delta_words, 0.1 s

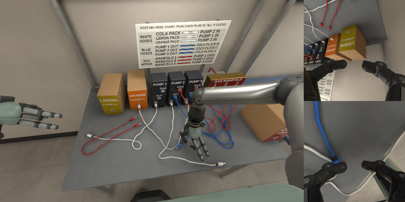R 209 692 282, -5 93 -36, 59 -27 -77, 24, tips 0 -22 128, 23 102 129, 0 20 130, -23 103 129. L -440 405 305, 31 75 59, -88 0 47, 25, tips 0 22 129, 23 -103 129, 0 -21 130, -23 -102 129. Base. Camera 738, 0 74 67, 100 0 0

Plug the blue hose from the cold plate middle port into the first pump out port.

R left 1 down 4 away 4 ccw 1 tipleft 1 close 1t500502500i500500500m500499500r500500500 L right 0 open 1t500500500i500500500m500500500r500500501 B500500500
